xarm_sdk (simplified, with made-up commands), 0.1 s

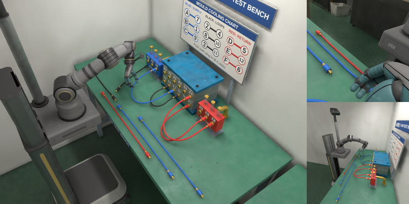R 449 16 127, 24 -41 -88, -93 -36 -9, 27, tips 13 19 105, 20 60 105, 5 59 105. Base. Camera -99 -1032 1190, 38 58 -72, 84 -55 0
arm.set_servo_cartesian([449.1, 16.2, 126.6, -174.3, -28.1, -71.5])
arm.set_gripper_position(288)
arm.move_thumb(12.8, 19.4, 104.5)
arm.move_index(20.0, 59.6, 105.0)
arm.move_middle(5.2, 58.9, 105.0)
base.move(0.0, 0.0, 0.0)

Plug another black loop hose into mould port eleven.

arm.set_servo_cartesian([445.7, 36.5, 118.7, -175.5, -28.5, -81.9])
arm.set_gripper_position(287)
arm.move_thumb(12.7, 19.5, 104.5)
arm.move_index(20.1, 60.2, 105.4)
arm.move_middle(5.0, 59.3, 105.0)
base.move(0.2, 0.0, 0.0)
